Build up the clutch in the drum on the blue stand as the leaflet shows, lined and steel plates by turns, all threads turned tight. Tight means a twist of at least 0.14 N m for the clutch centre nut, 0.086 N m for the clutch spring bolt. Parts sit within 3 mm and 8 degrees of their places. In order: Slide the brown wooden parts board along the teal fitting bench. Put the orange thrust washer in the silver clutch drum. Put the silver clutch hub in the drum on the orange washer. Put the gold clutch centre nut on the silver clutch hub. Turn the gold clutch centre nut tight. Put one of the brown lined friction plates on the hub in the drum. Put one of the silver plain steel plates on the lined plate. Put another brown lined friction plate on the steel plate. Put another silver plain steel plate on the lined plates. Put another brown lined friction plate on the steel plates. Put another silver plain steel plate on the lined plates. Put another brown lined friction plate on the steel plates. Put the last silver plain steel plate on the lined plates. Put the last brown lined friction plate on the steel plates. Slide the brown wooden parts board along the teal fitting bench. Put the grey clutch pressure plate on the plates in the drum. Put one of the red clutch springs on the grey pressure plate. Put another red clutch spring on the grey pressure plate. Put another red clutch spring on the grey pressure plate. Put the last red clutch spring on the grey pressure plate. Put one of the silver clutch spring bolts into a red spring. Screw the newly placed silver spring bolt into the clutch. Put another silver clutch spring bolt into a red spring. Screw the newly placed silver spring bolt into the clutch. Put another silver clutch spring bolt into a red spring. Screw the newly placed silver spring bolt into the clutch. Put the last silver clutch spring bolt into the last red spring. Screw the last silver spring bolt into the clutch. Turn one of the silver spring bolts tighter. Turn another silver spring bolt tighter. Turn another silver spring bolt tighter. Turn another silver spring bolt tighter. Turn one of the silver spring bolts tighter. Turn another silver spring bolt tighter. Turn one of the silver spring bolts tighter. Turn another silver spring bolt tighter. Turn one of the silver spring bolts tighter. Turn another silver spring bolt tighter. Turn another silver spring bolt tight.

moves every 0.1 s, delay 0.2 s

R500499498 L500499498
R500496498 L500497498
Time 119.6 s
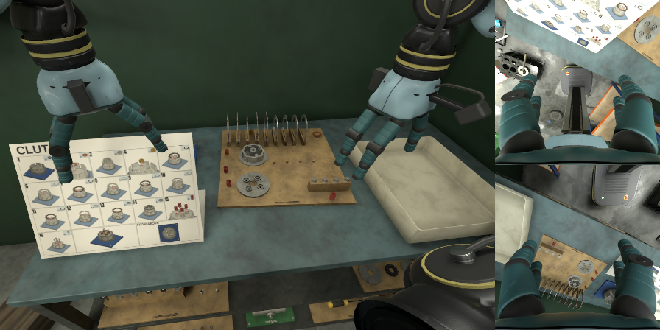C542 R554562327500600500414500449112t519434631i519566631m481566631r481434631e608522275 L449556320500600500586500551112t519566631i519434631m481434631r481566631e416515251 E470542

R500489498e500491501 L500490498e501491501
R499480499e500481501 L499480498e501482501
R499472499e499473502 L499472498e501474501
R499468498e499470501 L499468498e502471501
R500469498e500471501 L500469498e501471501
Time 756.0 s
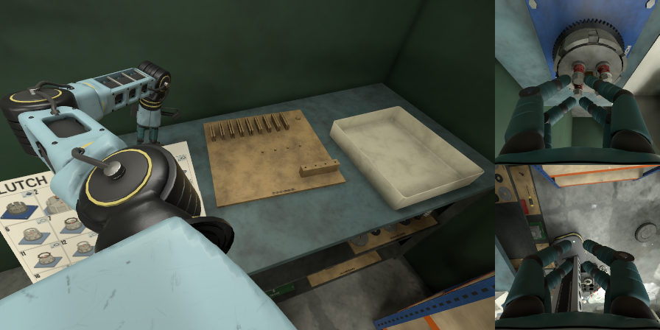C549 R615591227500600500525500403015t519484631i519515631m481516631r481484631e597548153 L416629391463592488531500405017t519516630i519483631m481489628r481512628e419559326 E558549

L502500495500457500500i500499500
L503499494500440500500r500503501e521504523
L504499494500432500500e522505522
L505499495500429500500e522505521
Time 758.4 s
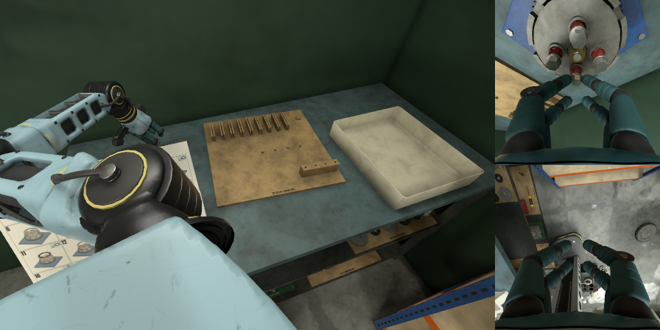C549 R616591227500600500525500403015t519484631i519515631m481516631r481484631e597548154 L420629396509592537403499526012t519513631i519484631m481485631r481514631e407562301 E558549

Lm500505500r500495500
Lm500505500r500495500
Lm500505500r500495500
Lm500505500r500496500
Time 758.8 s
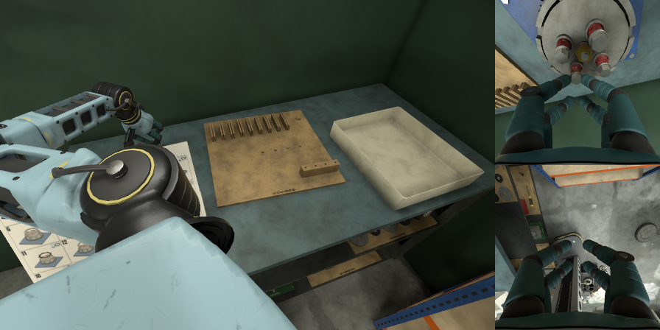C549 R616591227501600500525500403015t519484631i519515631m481516631r481484631e597548153 L420629396503592539400500508012t519512632i519483631m481489631r481509631e407560301 E558549

Lt500497499i500502499m500501499r500499499
Lt500488495i500516494m500514493r500486493
Lt500480490i500528486m500526484r500474483
Lt500475485i500534479m500533476r500467475
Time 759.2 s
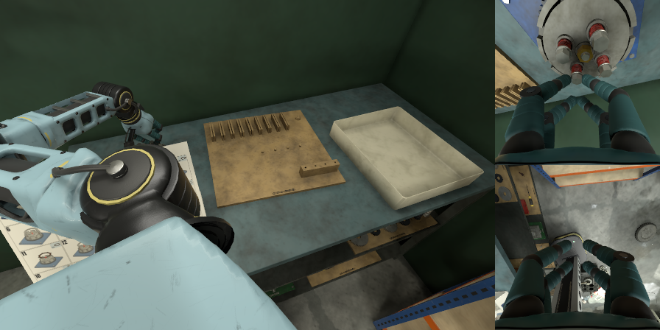C549 R616591227500600500525500403015t519484631i519515631m481516631r481484631e597548153 L420630396503592539400500508012t519512632i519484631m481492631r481506631e407560301 E558549

Lt500476486r500469476
Lm500531477
Lr500469477
hold
L501499498500503500500
L503499498500519500500
L504499497500537500500e501508500
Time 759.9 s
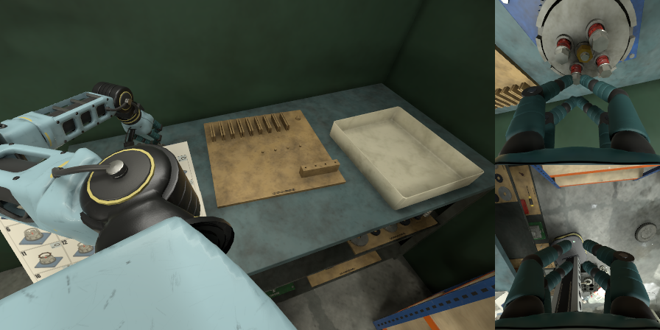C549 R616591227500600500525500403015t519484631i519515631m481516631r481484631e597548153 L420630396504592539400500509006t519510630i519487630m481494630r481504630e407560301 E558549

L505499497500553500500e504515507
L506499495500561500500e506516512
L505499494500564500500e509514520
L505499493501565500500e511510527
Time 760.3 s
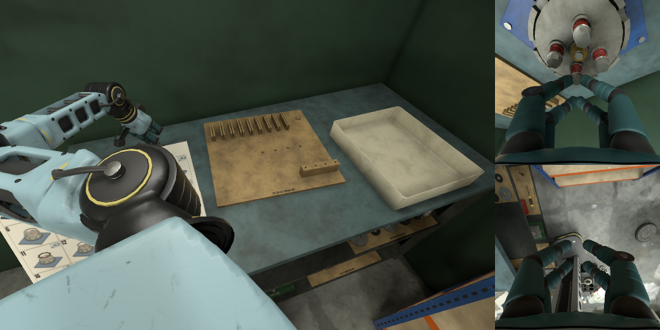C549 R616591227500600500525500403015t519484631i519515631m481516631r481484631e597548153 L422630396520592533414500552006t519510630i519487630m481494630r481504630e408563303 E558549

L504499492501566499500e514506533
L503499492501563499500e516503536
L501499493500547499500
hold
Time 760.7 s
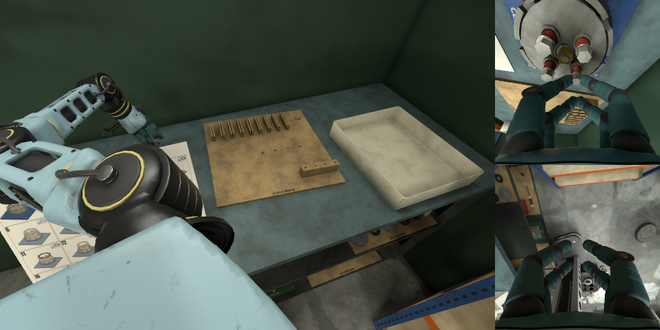C549 R615591227500600500525500403015t519484631i519515631m481516631r481484631e597548153 L423630394537592513467500594006t519510630i519487630m481494630r481504630e412566312 E558549

hold
L499499497
hold
hold
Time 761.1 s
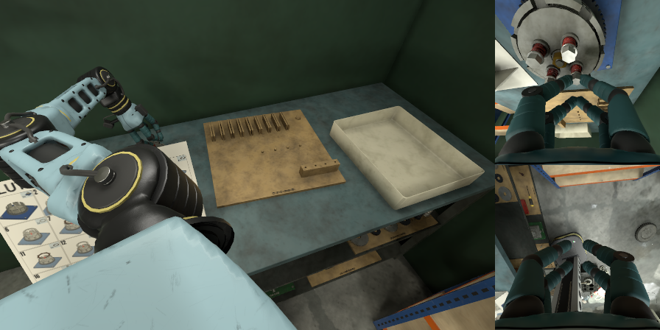C549 R615591226500600500525500403015t519484631i519515631m481516631r481484631e597548153 L424629393539592504490500600006t520510630i519487630m481494630r481504630e414566316 E558549

L499499497500505500500
L499499496500510500500
L499499496500514500500
L499499496500515501500
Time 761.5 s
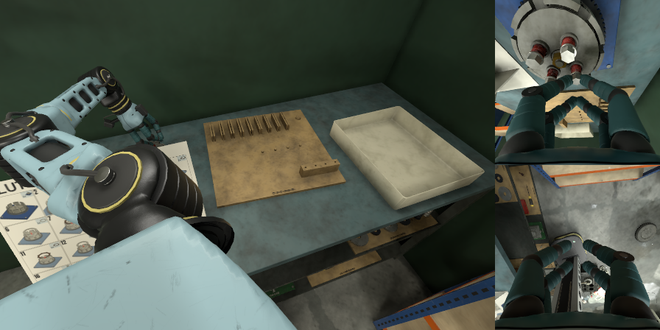C549 R616591226500600500525500403015t519484631i519515631m481516631r481484631e597548153 L424629393539592502494500600006t520510630i519487630m481494630r481504630e414565317 E558549

L499499496500511501500t499478488
hold
L499499497500503500500
hold
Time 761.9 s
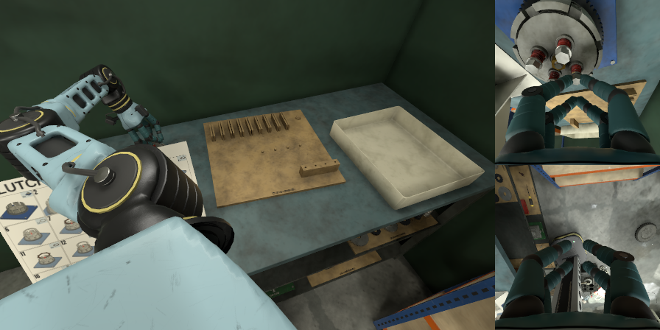C549 R615591226500600500525500403015t519484631i519515631m481516631r481484631e597548153 L424629392539592498507500600006t520510630i519487630m481494630r481504630e415565319 E558549

hold
hold
L499499497500504500500
L499499497500509500500
L499499496500513500500i501533479
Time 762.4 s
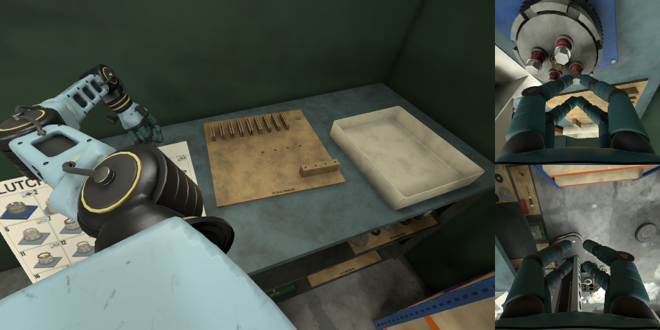C549 R615591226500600500525500403015t519484631i519515631m481516631r481484631e597548153 L424629392539592497509499600006t520510630i519487630m481494630r481504630e416565319 E558549

L498499496500514501500
L498499497500511501500
L498499497
hold
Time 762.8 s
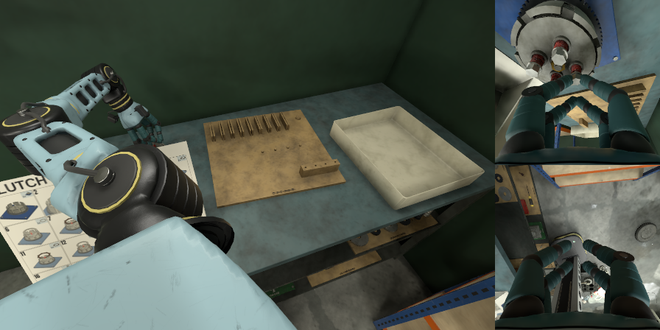C549 R615591226500600500525500403015t519484631i519515631m481516631r481484631e597548153 L424629392538592492522499597006t520510630i519487630m481494630r481504630e417564322 E558549

hold
Li501533478
hold
L499499498500501500500i501533478
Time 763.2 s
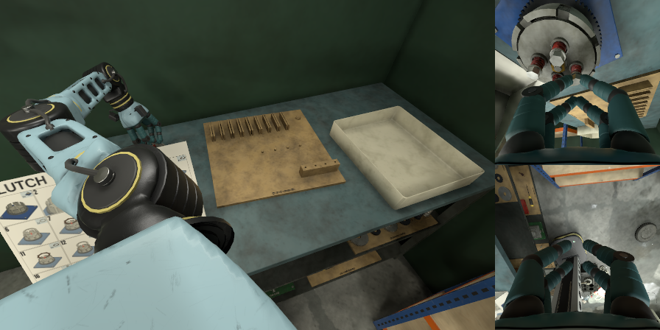C549 R615591226500600500525500403015t519484631i519515631m481516631r481484631e596548153 L424629392538592491525499597006t520510630i519487630m481494630r481504630e417564323 E558549

L499499497500505500500i501533478
L498499497500510500500i501533478
L498499497499514500500i501533478
L498499496499515501500i501533478
L498499497500512501500i501533478
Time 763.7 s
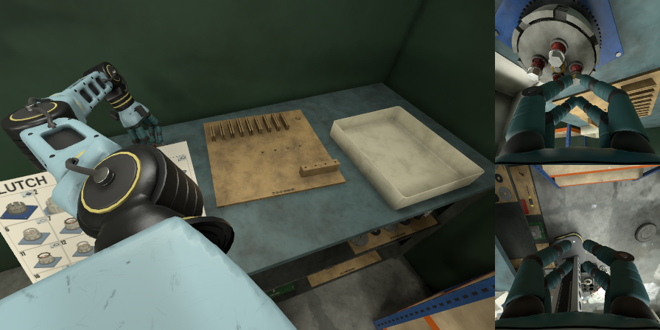C549 R615591226500600500525500403015t519484631i519515631m481516631r481484631e597548153 L424629391538592488532499595006t520510630i519487630m481494630r481504630e419564324 E558549

Li502533478
Li502533478
Li502534478
Li502533478
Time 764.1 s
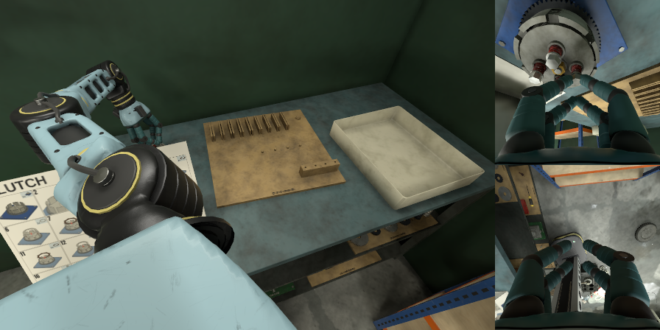C549 R615591226500600500525500403015t519484631i519515631m481516631r481484631e596548153 L423629391536592484542500591006t520510630i519487630m481494630r481504630e420563326 E558549

Li502533478
Lt499483492i501527485m500525484r500476484
Lt500494498i501510496m500509496r500491496
L498498498t500501500i500499500m500499500r500501500
Lt500503500i500497500m500497500r500503500
Lt500504500i500495500m500495500r500505500
Lt499507499i500491500m500491500r500511500
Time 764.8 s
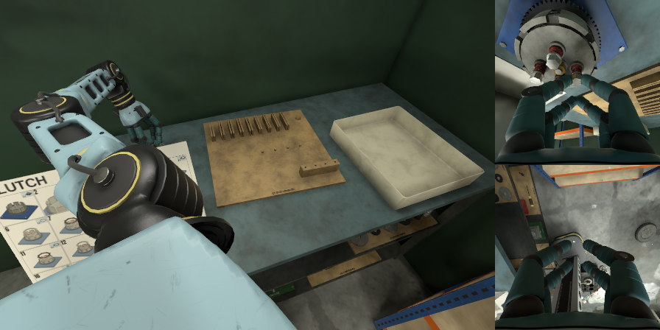C549 R615591226500600500525500403015t519484631i519515631m481516631r481484631e597548153 L423629391535592484542500591011t520513631i519485631m481492631r481506631e420563326 E558549

L500497498t499507499i500494500m500491500
L500488498500498501500t499504500i500499500r500509500
L499479498500494502500e493498492
L497478496499485505500t500499501m500498501e488497485
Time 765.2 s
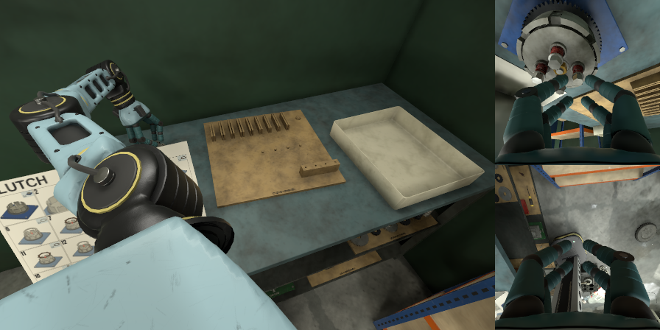C549 R616591227500600500525500403015t519484631i519515631m481516631r481484631e597548153 L423628391535592484542500591024t519520630i519479631m481484631r481516631e420563326 E558549

L496483495499475507500r500501501
L495490493499467509500
L494495493499463509500
L494498493499461508500
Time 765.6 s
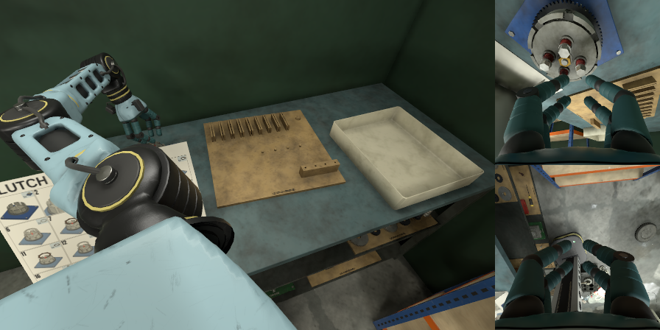C549 R616591226500600500525500403015t519484631i519515631m481516631r481484631e597548153 L422623390532594490522503598021t519519631i519481630m481482631r481518631e416562320 E558549

L493499493500460507500i500500501e486499474
L493499493501460506500
L493500493502460505500
L494500493503460504500
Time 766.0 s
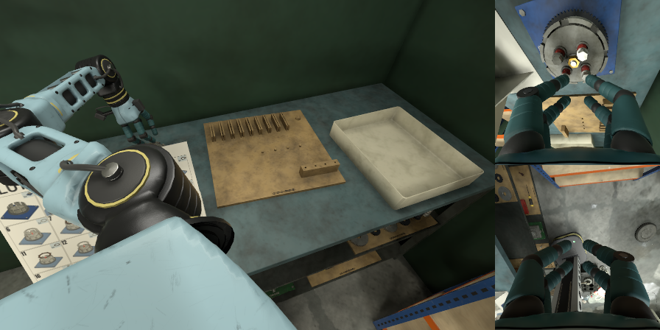C549 R616591227500600500525500403015t519484631i519515631m481516631r481484631e597548153 L420623389525597502479503598021t519519631i519481631m481482631r481518631e411561312 E558549

L494500493503459503500e491499473
L494500493504459502500
L494500493505459500500
L493500493506460499500
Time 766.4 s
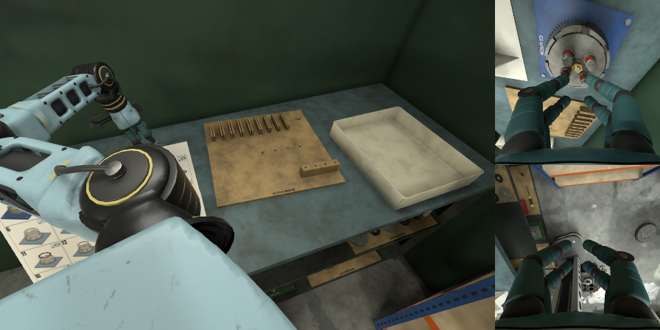C549 R616592227500600500525500403015t519484631i519515631m481516631r481484631e597548153 L418624387517598514440499580021t519519631i519481631m481482631r481518631e408561304 E558549

L493500493507460498500e494499474
L493500493507461497500e495496477
L494500493508461495500e495473482
L494501493509461494500e498450491
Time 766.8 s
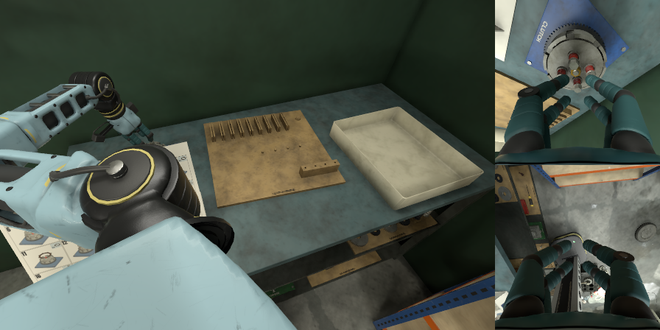C549 R616591227500600500525500403015t519484631i519515631m481516631r481484631e597548153 L416624386509596526412495547021t519519631i519481631m481482631r481518631e406560296 E558549

L494503493509463493500e501439497
L496510494507471494500e504450504
L497516495505481495500e505467510
L498516497e504482510
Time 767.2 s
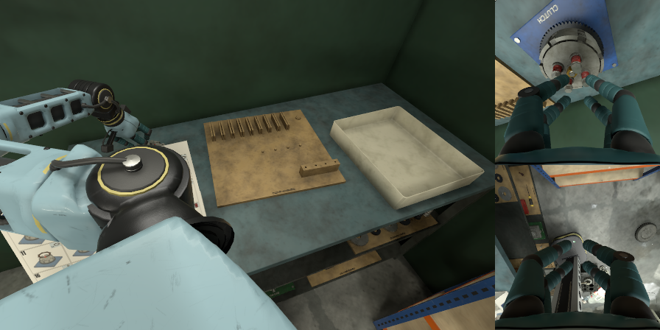C549 R616591227500600500525500403015t519484631i519515631m481516631r481484631e597548154 L414624385502593537400498510021t519519631i519481631m481482631r481518631e406544294 E558549

Le503491508
hold
hold
hold
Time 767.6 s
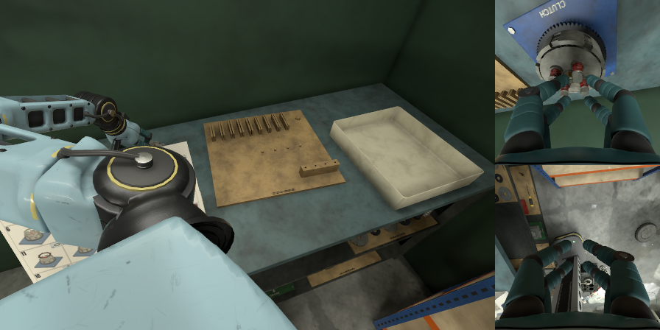C549 R616591227500600500525500403015t519484631i519515631m481516631r481484631e597548153 L413629384501592539400500501021t519519631i519481631m481482631r481518631e407540296 E558549

hold
L500500499500499500500t500495500i500506500m500506500r500494500
Le501496502
Lt500495500i500506500m500506500r500494500
L500500499500503500500t500495500i500506500m500505500r500495500
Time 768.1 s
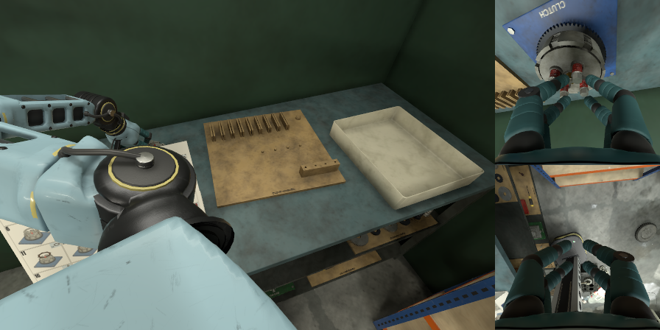C549 R616591227500600500525500403015t519484631i519515631m481516631r481484631e597548153 L413629384501592539400500501017t519517631i519483631m481484632r481516632e407539297 E558549

L502500498500522501500t500494498i500510496m500510496r500490496e498507496
L504500498500544501500t500487494i500520490m500520490r500480490e497514497
L505500497500563500500t500484492i500525486m500523487r500477487e498517503
L505500496500574500500t500486493i500521489m500516491r500484491
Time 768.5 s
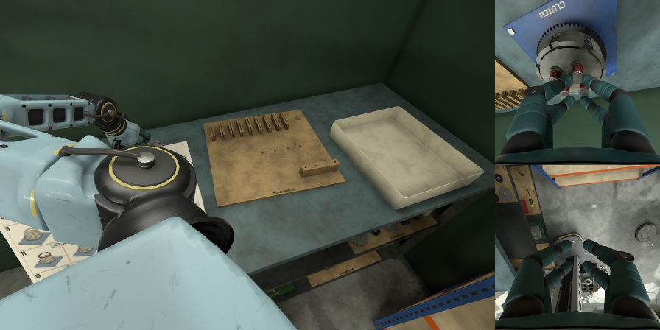C549 R615591227500600500525500403015t519484631i519515631m481516631r481484631e597548153 L414629384504592539401500511009t519512631i519487632m481492630r481508630e406541296 E558549

L505499494501579499500t500488494m500514492r500486492
L504499493501581499500
L503499492501581498500m500515492r500485492
L502499492500581499500t500486494i500523488m500516491r500484491
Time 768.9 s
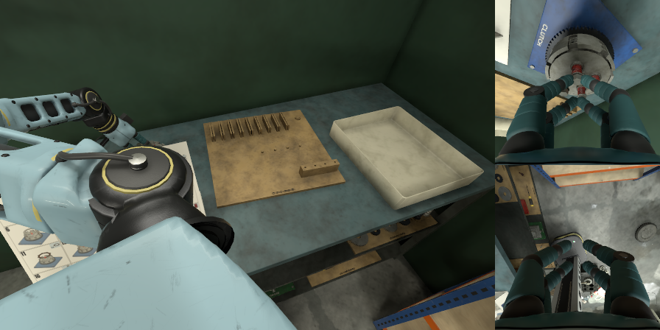C549 R615591227500600500525500403015t519484631i519515631m481516631r481484631e597548153 L416629383529593524435500576007t519511630i519488631m481495629r481505629e406549300 E558549

L500499492500581499500t500485493i500524486m500518489r500482489e519515546
L498499492500581500500i500525486e521512545
L496499492500581500500
L495499493500581500500m500519489r500481489
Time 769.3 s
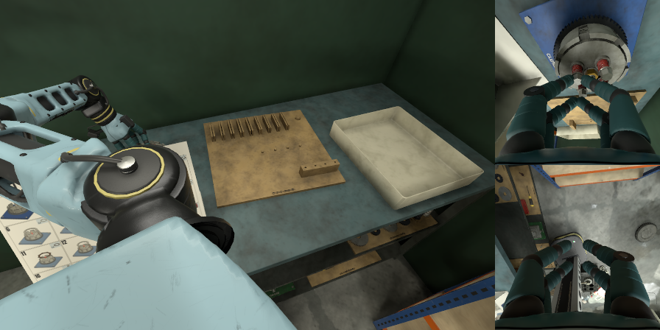C549 R616591227500600500525500403015t519484631i519515631m481516631r481484631e597548153 L417630380538592494516500599007t519512630i519488631m481495629r481505629e411555313 E558549

L494499494500581500500
L493499495499580500500
L492499497499580501500e511491515
L492499498499581501500e504491507
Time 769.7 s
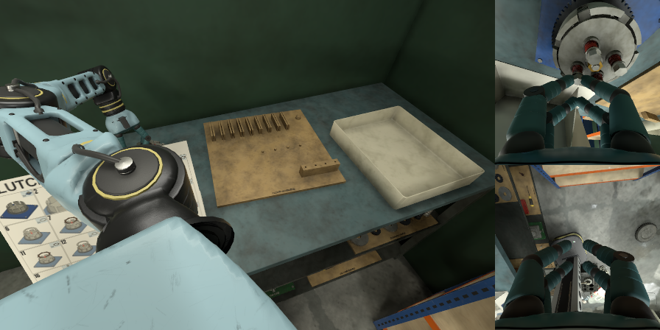C549 R615591227500600500525500403015t519484631i519515631m481516631r481484631e597548153 L415629377521592468585499552007t519512630i519488631m481495629r481505629e417554324 E558549

L492499500500581501500e498490497
L492499502500581500500e493490490
L493499503500579500500
L494498504500576500500t500487494i500520489m500515491r500485491
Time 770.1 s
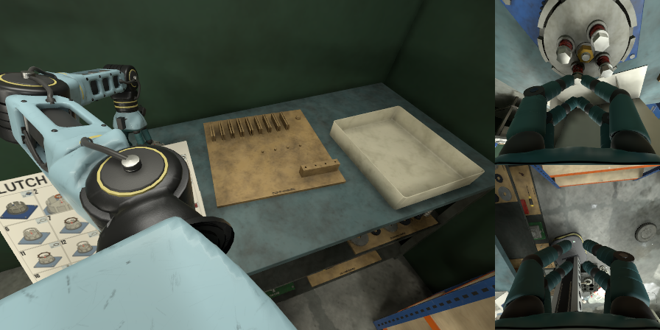C549 R615591227500600500525500403015t519484631i519515631m481516631r481484631e597548153 L412629376488592463595500470007t519512630i519489631m481495629r481505629e417551324 E558549

L496498503499558500500t500495498i500508497m500506497r500494497
L498499502499536500500t500501500i500499500m500499500r500501500
L499499501500517500500t500503500i500497500m500497500r500503500
Lt500505500i500496500m500495500r500505500
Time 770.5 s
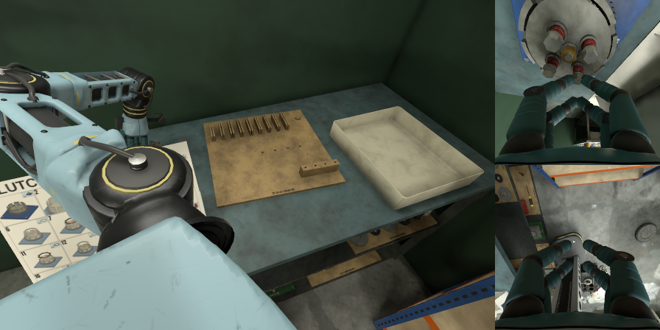C549 R615591227500600500525500403015t519484631i519515631m481516631r481484631e597548153 L410629378466592481549500413008t519512630i519488631m481494629r481506629e414547320 E558549

Li500496500
Li500497500
L500499498500500500500i500498500m500494501r500506501
Lm500494502r500506502
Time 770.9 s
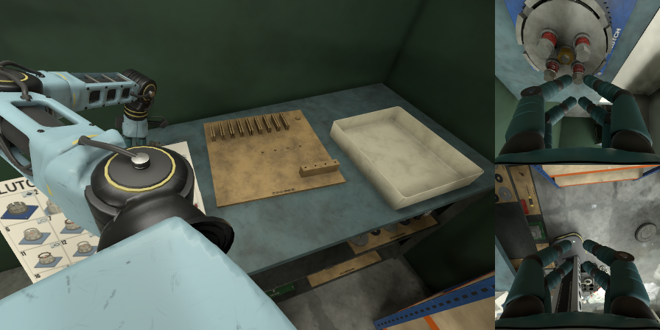C549 R616591227500600500525500403015t519484631i519515631m481516631r481484631e597548153 L410629379464592484541500409017t519517630i519484631m481490629r481510629e414547319 E558549

Lt500501501i500499500m500494502r500506502
L500499499500498500500
L500499497500481500500i500499500m500497501r500503501e503507506
L501500496500461500500
